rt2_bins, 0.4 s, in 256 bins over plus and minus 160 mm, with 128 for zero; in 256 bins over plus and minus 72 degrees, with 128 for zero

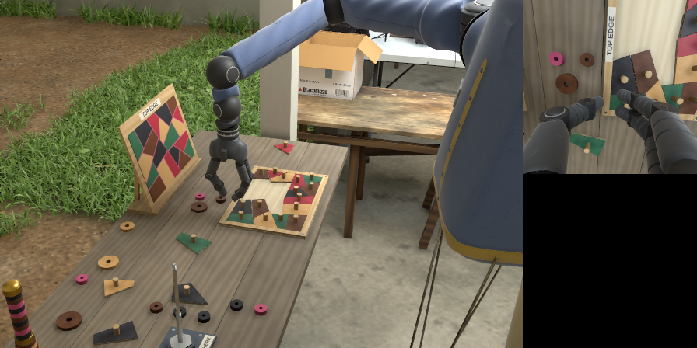R 700 -347 83, 0 0 -100, -99 11 0, 19, tips 0 -21 176, 15 20 178, -15 20 178. Base. Camera 358 1130 966, 15 -87 -48, -99 -17 0

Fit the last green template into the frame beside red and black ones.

0 171 202 128 128 127 75 224 128 128 128 128 128 128 128 128 128 128 128 128
